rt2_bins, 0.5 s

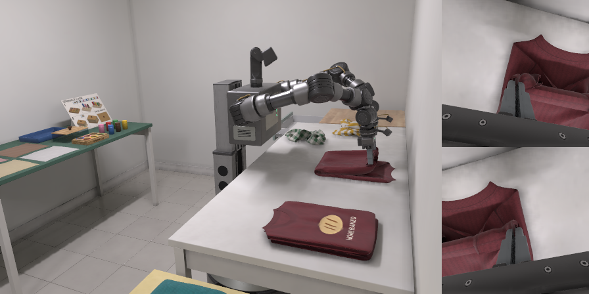R 630 -122 934, 15 0 -99, -1 -100 0, 3. L 630 109 934, 15 0 -99, 0 -100 0, 4. Base. Camera 707 -1820 1495, -42 86 -28, 91 42 -5

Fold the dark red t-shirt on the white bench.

0 131 127 125 128 129 128 248 132 128 125 128 130 128 252 128 128 128
